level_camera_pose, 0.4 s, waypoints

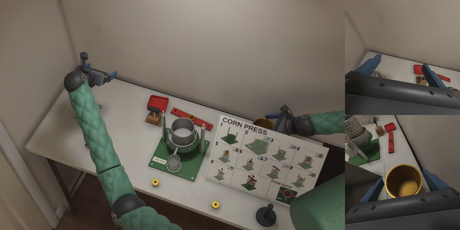R 378 1565 1029, -71 60 37, 46 0 89, 106. L -298 1345 1161, 28 57 77, 94 0 -35, 110. Base. Camera 2482, -1 82 57, 100 1 0
R594891507429560537546500589106 L426836540528557577594500465110 B500500500

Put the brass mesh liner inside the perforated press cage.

R594891507430561537546500589080
